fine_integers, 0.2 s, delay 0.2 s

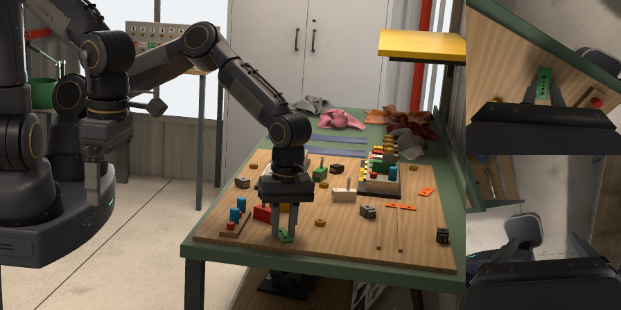R 296 -316 204, 0 0 -100, -8 -100 0, 110. L 579 3 24, 0 0 -100, -95 -32 0, 25. Base. Camera 626 -1330 562, -12 96 -27, 99 13 4
29582,-31601,20421,-31344,1313,-16,11000,57887,329,2405,-25502,18293,63,2511,0,0,0

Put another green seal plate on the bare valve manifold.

29585,-31608,20422,-31348,1314,-16,11000,57752,727,4983,-25611,18201,-10,2110,-1,0,0
